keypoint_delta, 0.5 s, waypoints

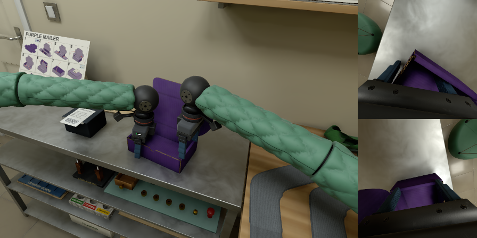R 56 485 537, -1 100 1, -47 0 -88, 90. L -117 545 592, -12 99 2, 12 -1 99, 84. Base. Camera 563, 3 57 82, 100 -5 0

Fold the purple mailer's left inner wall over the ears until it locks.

R502519499507501501502500494 L503484499496500500499499500 B500500500
